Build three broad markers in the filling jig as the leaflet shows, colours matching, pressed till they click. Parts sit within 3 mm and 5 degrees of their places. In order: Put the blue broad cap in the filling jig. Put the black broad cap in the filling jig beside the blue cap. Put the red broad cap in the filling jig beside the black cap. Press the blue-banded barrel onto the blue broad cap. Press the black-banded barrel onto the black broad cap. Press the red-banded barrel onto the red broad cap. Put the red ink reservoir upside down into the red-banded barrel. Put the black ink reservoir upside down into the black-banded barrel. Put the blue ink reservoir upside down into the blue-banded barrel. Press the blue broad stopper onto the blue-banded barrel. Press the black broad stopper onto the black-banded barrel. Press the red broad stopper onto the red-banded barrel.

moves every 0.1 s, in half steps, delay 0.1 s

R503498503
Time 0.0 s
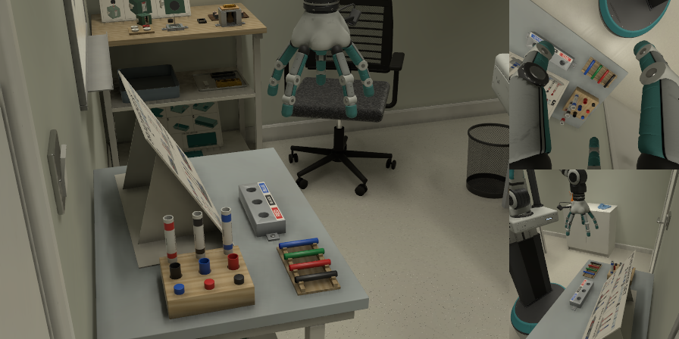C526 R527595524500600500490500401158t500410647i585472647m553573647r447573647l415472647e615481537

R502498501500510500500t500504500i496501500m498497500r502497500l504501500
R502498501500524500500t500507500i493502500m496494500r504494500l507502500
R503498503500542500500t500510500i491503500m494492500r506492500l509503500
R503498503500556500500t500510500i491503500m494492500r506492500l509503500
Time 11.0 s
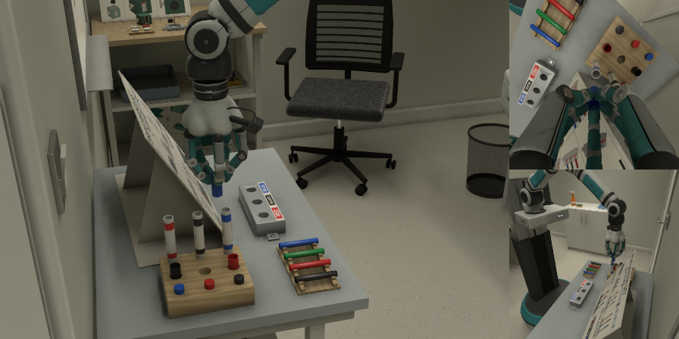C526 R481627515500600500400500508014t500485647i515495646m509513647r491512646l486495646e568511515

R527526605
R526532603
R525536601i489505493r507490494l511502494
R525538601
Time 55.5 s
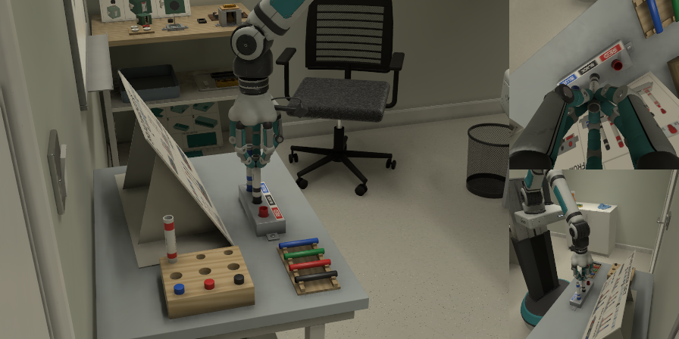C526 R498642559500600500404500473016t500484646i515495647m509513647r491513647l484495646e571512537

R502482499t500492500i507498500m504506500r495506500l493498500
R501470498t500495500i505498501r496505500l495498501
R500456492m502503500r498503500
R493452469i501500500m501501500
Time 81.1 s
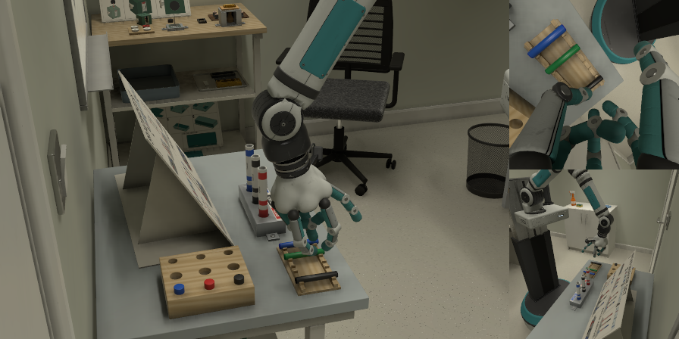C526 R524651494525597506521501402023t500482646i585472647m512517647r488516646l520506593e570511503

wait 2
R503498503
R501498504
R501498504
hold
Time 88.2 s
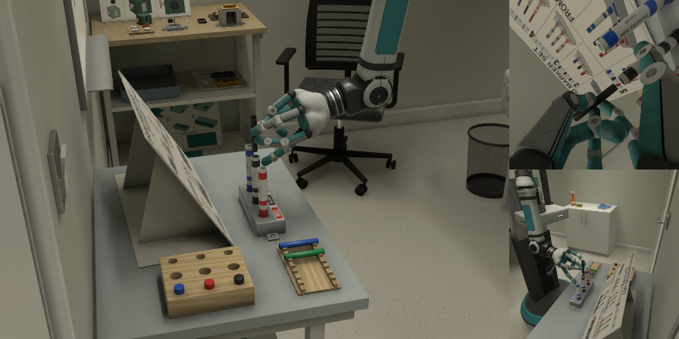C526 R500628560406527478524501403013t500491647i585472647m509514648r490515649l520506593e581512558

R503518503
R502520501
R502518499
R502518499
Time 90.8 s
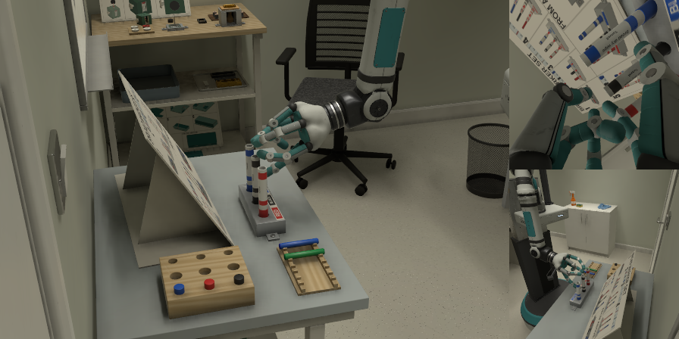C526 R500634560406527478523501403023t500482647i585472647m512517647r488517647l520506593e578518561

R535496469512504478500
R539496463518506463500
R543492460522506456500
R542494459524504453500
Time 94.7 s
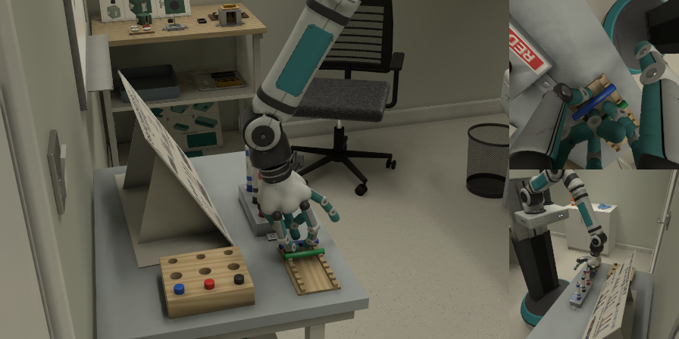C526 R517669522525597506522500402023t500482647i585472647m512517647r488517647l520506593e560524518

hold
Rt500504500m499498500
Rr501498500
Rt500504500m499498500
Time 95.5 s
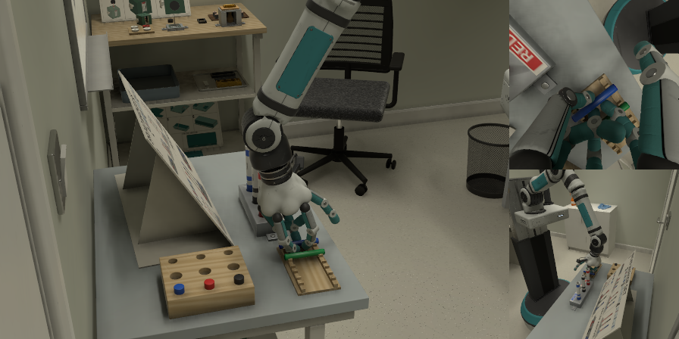C526 R517669522525597506522500402015t500489647i585472647m510514647r490514647l520506593e560524518

Rt500505498
Rt500506497
Rt500506497m499497499r501497500
Rm499496499
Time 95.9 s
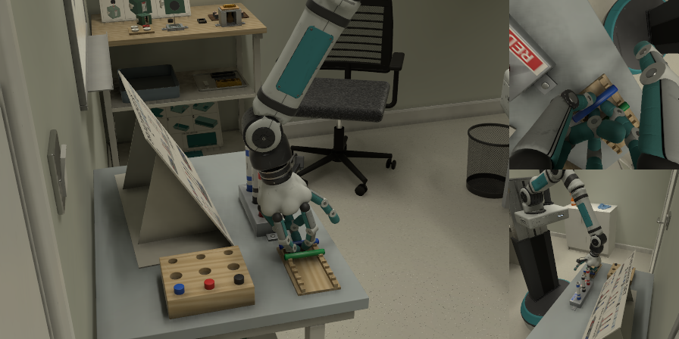C526 R517669522525597506522500402014t500491646i585472647m510515648r490515648l520506593e560524518

Rt500505498
R502496501
R502478501501500502500
R502456501500498506500
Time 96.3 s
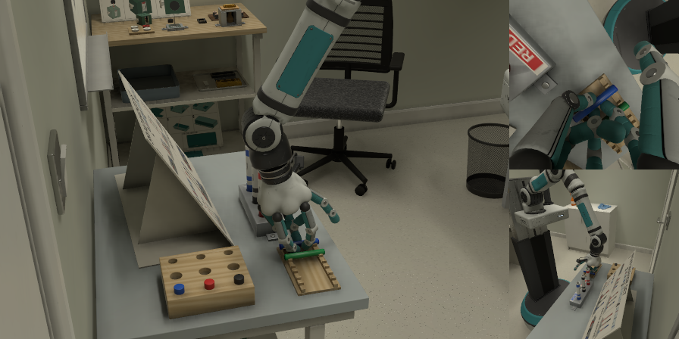C526 R518668522525597506522500402014t500491647i585472647m510515649r490515649l520506593e560524518

R503434503501496518500
R504422505503492532500
R504416507502490543500
R505416509501490548500
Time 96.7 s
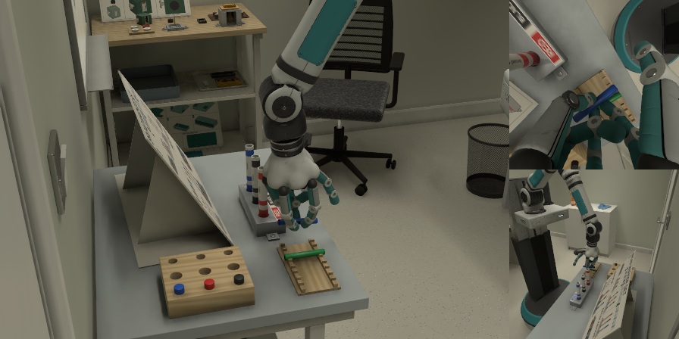C526 R517654522507599508526506404014t500492647i585472647m510515649r490515649l520506593e569510517

R503420516500492548500
R498424521496494551500
R494430529492496552500
R492438538492498552500
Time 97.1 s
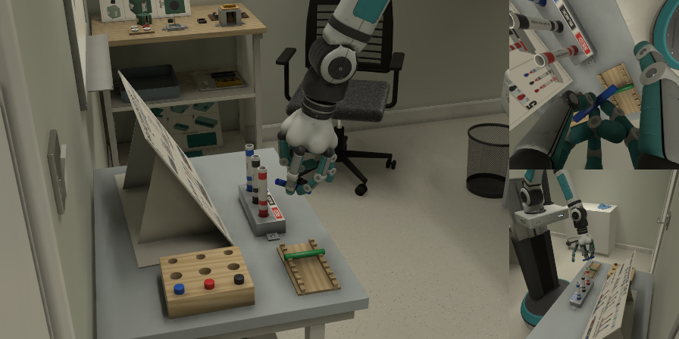C526 R516637526469595506527515405014t500492647i585472647m510515649r490515649l520506593e588493519

R487450554490502551500
R480464566487506550500
R476482574484508546500
R472496581482508547500
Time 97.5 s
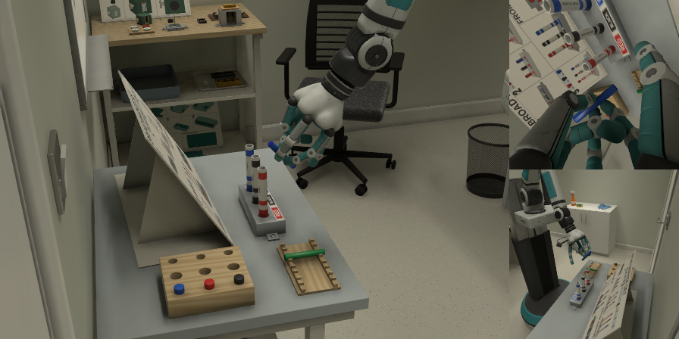C526 R511627537436577500519516403014t500492647i585472647m510515649r490515649l520506593e597488526

R472502583481508547500
R472502583480508545500
R472502581482506545500
R472502581483504542500
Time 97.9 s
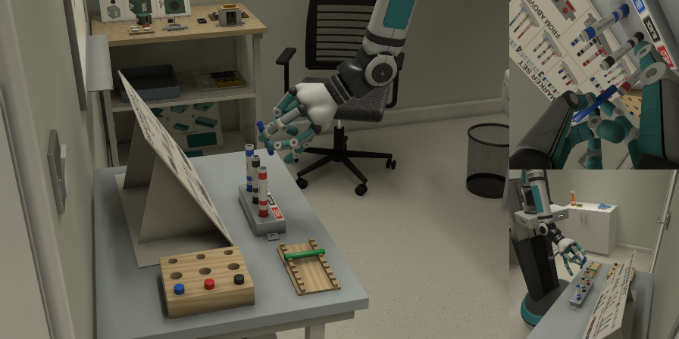C526 R504626555414551495510506401014t500492647i585472647m510515649r490515649l520506593e588496541

R474502574488504537500
R477500563492504529500
R483498549497502518500
R488498537
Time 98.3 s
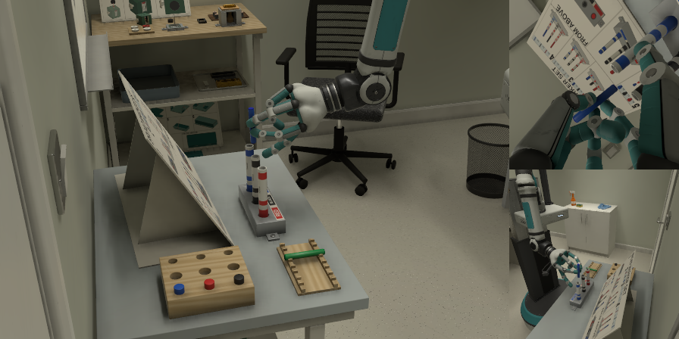C526 R498626570404528494507500400014t500492647i585472647m510515649r490515649l520506593e582510556

R493498519
hold
hold
hold
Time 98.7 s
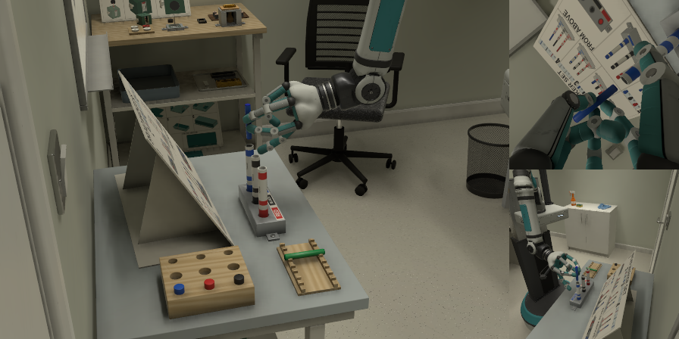C526 R496626574404527494507500400014t500492647i585472647m510515649r490515649l520506593e581512559

hold
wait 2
R503498497
hold
hold
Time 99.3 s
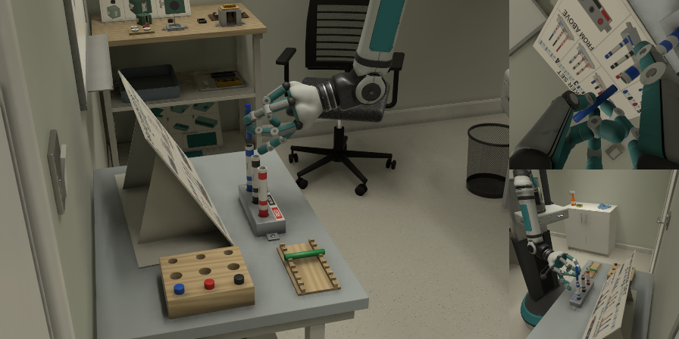C526 R496626573404527494506500400014t500492647i585472647m510515649r490515649l520506593e581512559

hold
R502506501499502502500
R503512503497502503500
R502516501
R502518501
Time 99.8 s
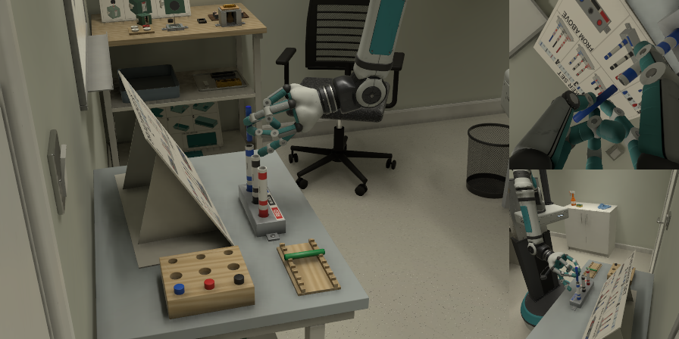C526 R496628574404526494506499400014t500492647i585472647m510515649r490515649l520506593e580514560

R502520499
R502520499
R502518499
R502516499
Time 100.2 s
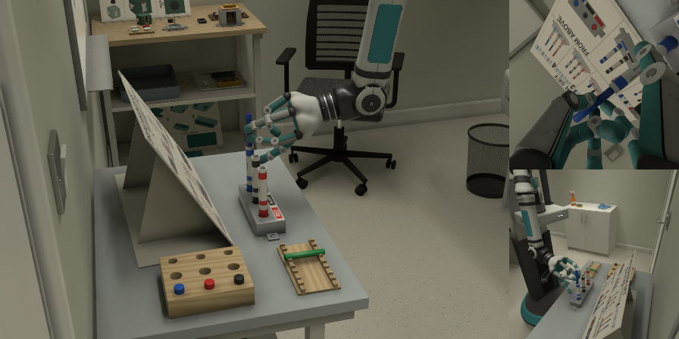C526 R496632574404526494506499400014t500492647i585472647m510515649r490515649l520506593e578518562

R502512499
R502508499
R502504499
hold
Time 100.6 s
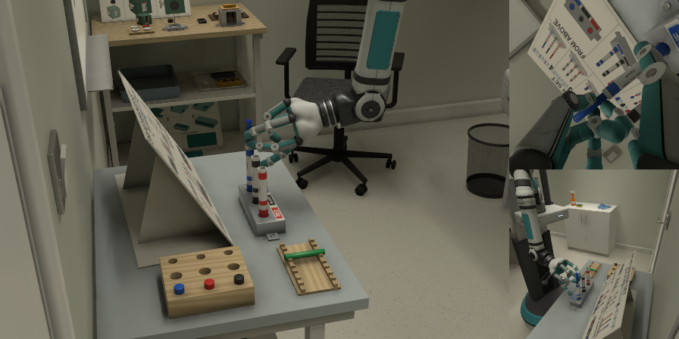C526 R496636574404526494506499400014t500492647i585472647m510515649r490515649l520506593e577521563

hold
Rt500497500m503501500r498501500
Rr497501500
Rt500497500m504500500
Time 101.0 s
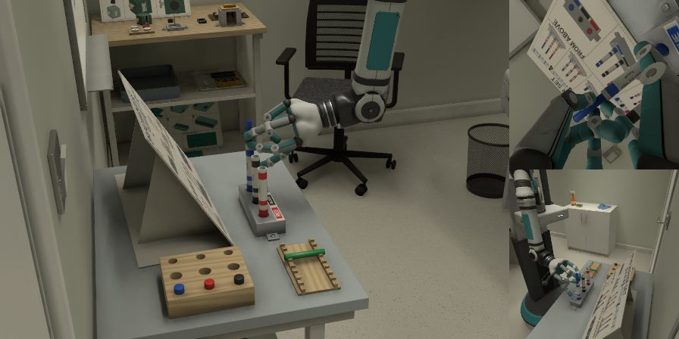C526 R496636574404526494506499400016t500490647i585472647m511515649r489516649l520506593e577521563

Rt500497500m503501500r498502500
Rt500497500m502502500
Rt500497500m500503500r499503500
Rt500497500r500502500
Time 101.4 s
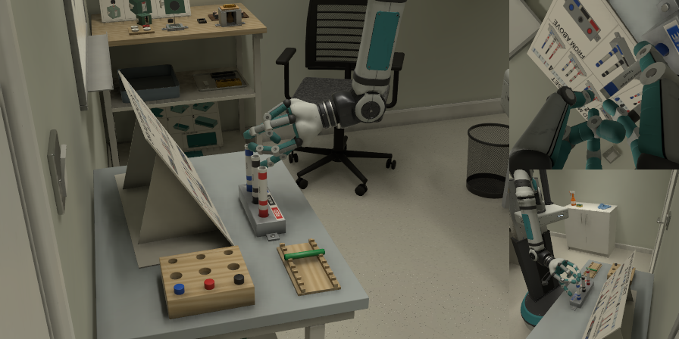C526 R496636574404526494506499400022t500486647i585472647m514517648r486517649l520506593e577521563

Rt500497500m499501499r500501499
Rt500497500m499500499r501499499
Rm499499499
Rm499499499r501498499
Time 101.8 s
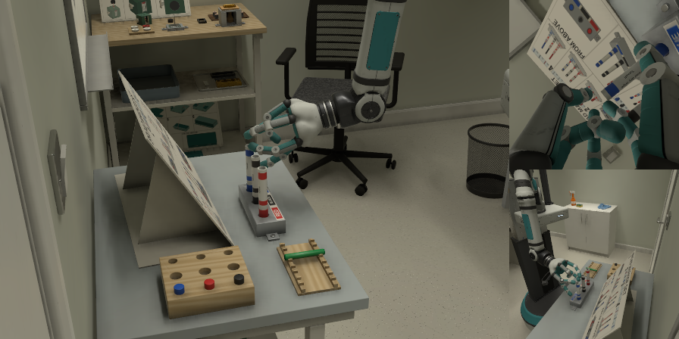C526 R496636574404526494506499400025t500482647i585472647m513518648r487518648l520506593e577521563

Rr501499499
Rt500495500i499500500m501501499r499501499l489496528
R502492499i495501500l458487554
R504482499i492502500l459487547
R520476496i491503500
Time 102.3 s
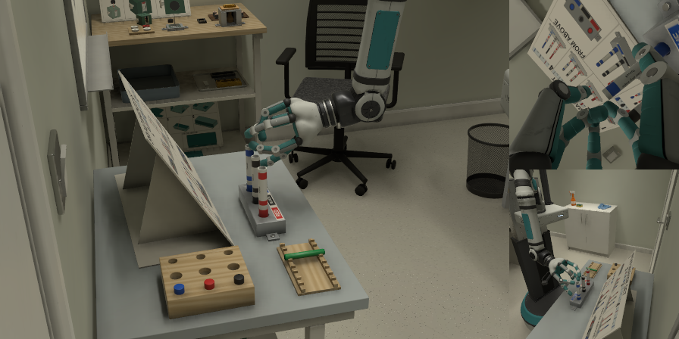C526 R496635574404526494506499400028t500478647i582473647m513518646r487518647l500500633e577520563

R536472487499500496500i491503499
R538472460496500487500i490503499
R532472432493502475500i490503499
R520480411492500467500i490503500
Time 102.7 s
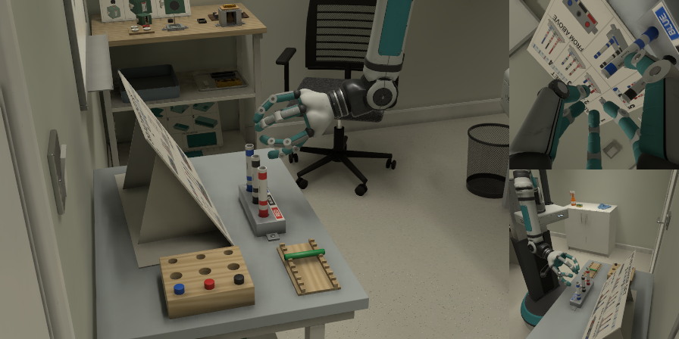C526 R503630568406533494505496400029t500477647i569477646m513518646r486519647l479493647e581512559

R511486401493500462500i490504500
R502490399495502462500i489504500
R498492401497502461500i489504500
R490496401496504459500i489503500
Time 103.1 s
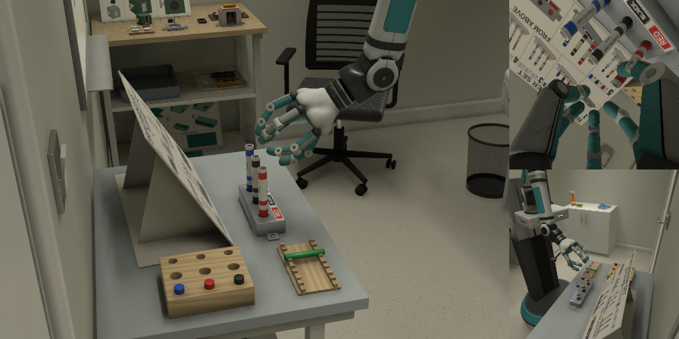C526 R505628547418557493502491400029t500477647i556482646m513518646r486519647l478493647e587497541

R484496403496508459500i489503500
R476496405497512461500i489504500
R470494407495516462500i489504500
R463494411496520464500i489504500
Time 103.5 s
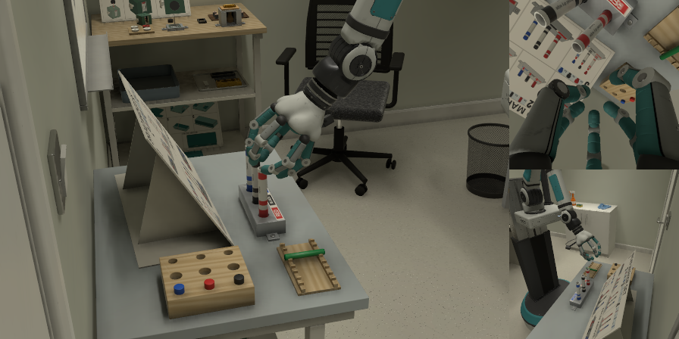C526 R500628525438578497491489401029t500477647i543486646m513518646r486519647l478493647e591491524

R458496414496524464500i489504500
R454500415496526466500i489503500
R449500417494528466500i489503500
R443498425493530469500i495502500r501499499l501500500
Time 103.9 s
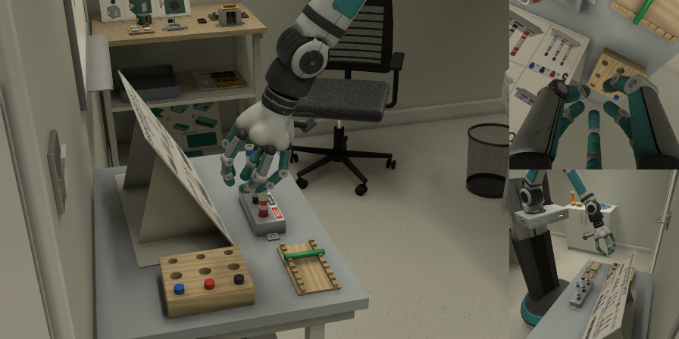C526 R491628506461592503470491405029t500477646i530490647m513518646r486519647l478493647e586494513

R438498431492532471500t500504498i498501498m497496498r504495497l505502497
R437504433492532473500t500499500i495502500m500501500r500500499l499500500
R437510435491528476500t500499501m501501501r499501501l498499501
R441522440491524478500t500498501
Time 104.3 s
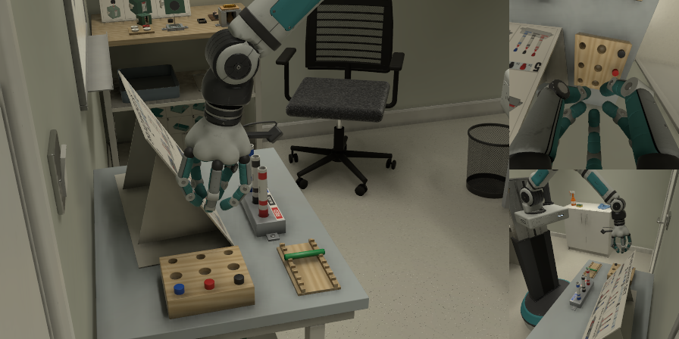C526 R477629490483598505446495416026t500478646i525492646m512517646r488517645l480494646e573507505

R445532447492522481500
R457544459493518483500
R471554471494514487500
R483554484496510493500
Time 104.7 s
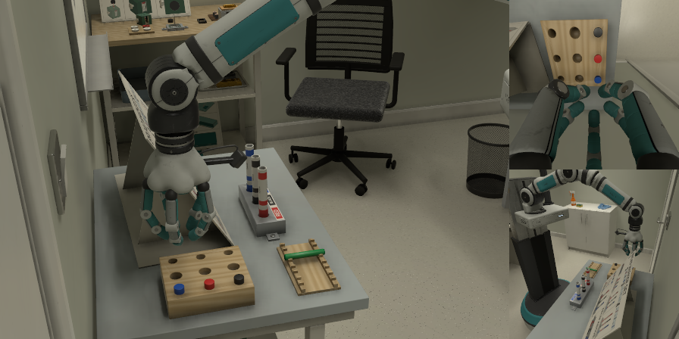C526 R467638479499600501433500426030t500477647i522493647m513519647r486518647l478493647e559529499

R494544493
R500524500
R502508501
hold
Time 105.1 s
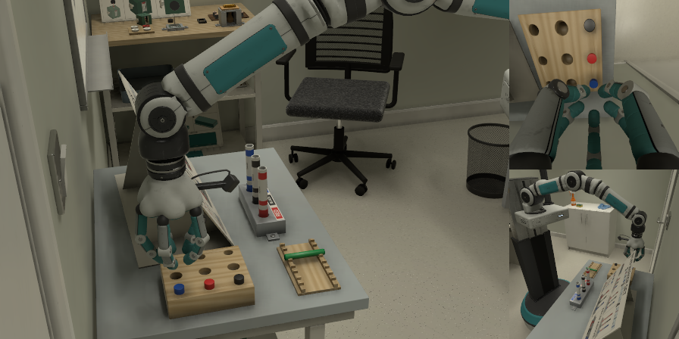C526 R465646478501600500431501428030t500477647i522493647m514519647r486518647l478493647e555540498

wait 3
R501496504
R502496506
hold
hold
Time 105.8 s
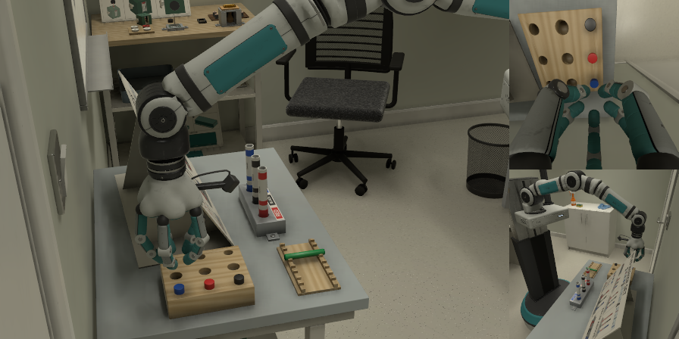C526 R465646478500600500431500428030t500477647i522493647m514519647r486518647l478493647e555540499

R502500501
R502512501
R502528501
R504542501500498500500
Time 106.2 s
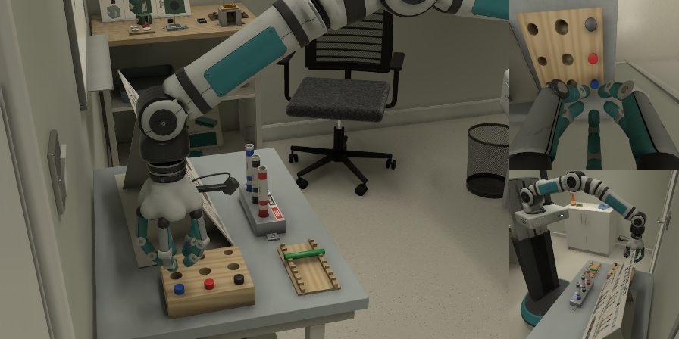C526 R465648478500600500431500428030t500477647i522493647m514519647r486518647l478493647e555541498

R504548501
R502546501
R501538502
R502526501
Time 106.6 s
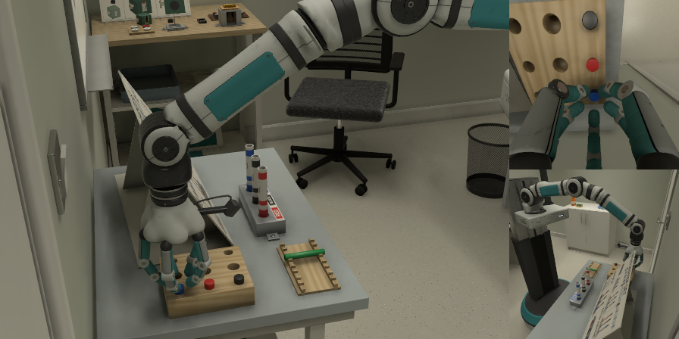C526 R465659478501600500432501427030t500477647i522493647m514519647r486518647l478493647e554548498

R502518501
hold
hold
Rr500501500
hold
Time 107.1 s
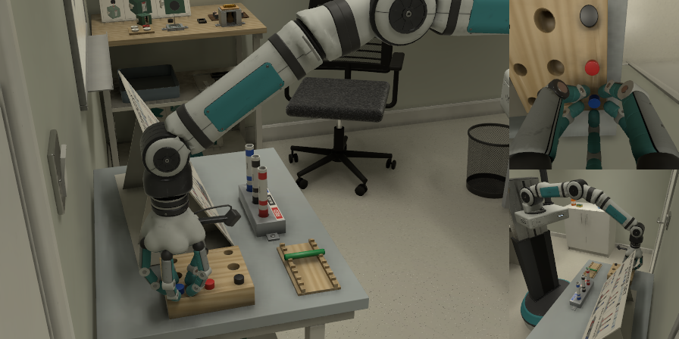C526 R465662478500600500432500427029t500477647i522493647m514518647r487518647l478493647e553551498

Rt500502500i498500500m499498500r501498500l502501500
Rt500505500i495501500m497496500r503496500l505502500
R504496501t500505500
Rt500505500i495502500m496496500r503496500l505502500
R502496501t500505500i495502500m496496500r503496500l505502500
Rt500505500i495502500m497495500r503495500l506502500
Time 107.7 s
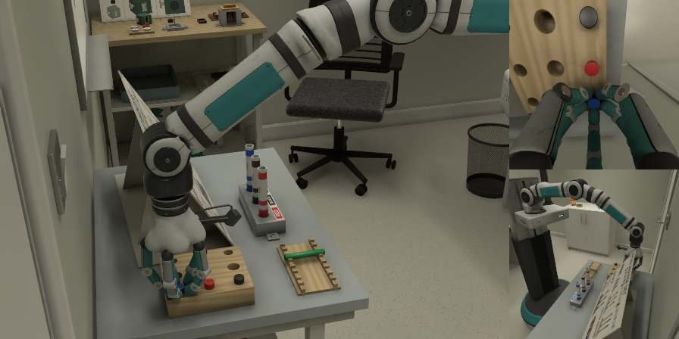C526 R465662478500600500432500427020t500482647i517494647m511515647r489515647l483494647e553551498

Ri495502500m497495500r504495500l506502500
Rt500502499i497501498m498497498r502497498l503501498
Rt500505497i493502495m495493495r505494495l507502495
Rt500509495i488504493m492490492r507490492l512504492
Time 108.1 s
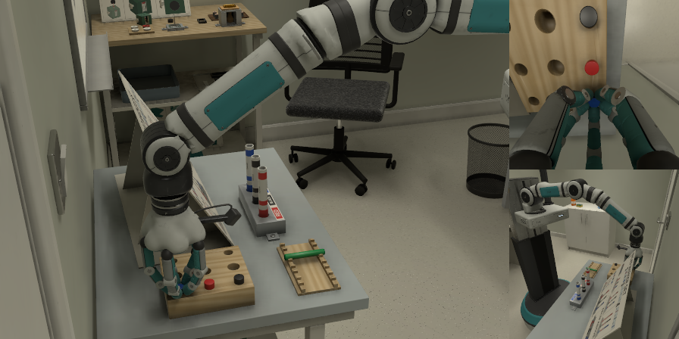C526 R465661478500600500432500427014t500485648i514495648m509512648r491512648l486495648e553551498

R503494503t500510495i487504493m492489492r508489492l513504492
R506476507t500509495i488504493
R510456514
R525444534
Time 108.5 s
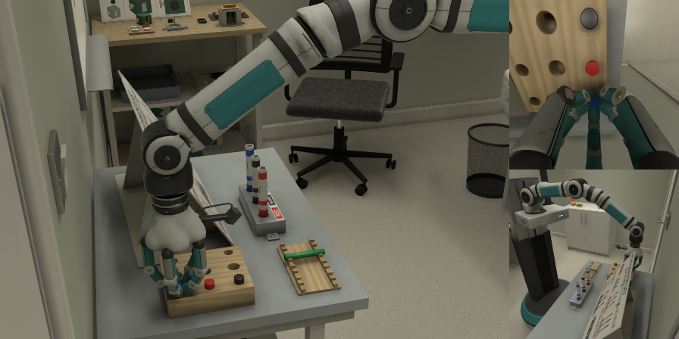C526 R465660478500600500432500427013t500486647i513496647m508511647r491512647l486496647e553549498

R541442555
R550444571
R553448580
R553454587
